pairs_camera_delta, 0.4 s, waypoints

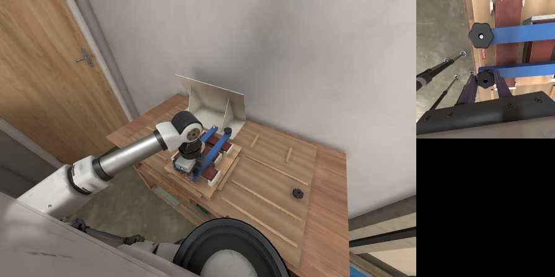R -54 125 518, 0 69 72, 43 -65 63, 37. Base. Camera 592, 0 -69 -72

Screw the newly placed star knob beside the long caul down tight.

position x=-1 y=+0 z=+0 rotation rx=+0.0 ry=+4.1 rz=+4.9 grip=-9 | base forward=+0 left=+0 turn_left=+0.0
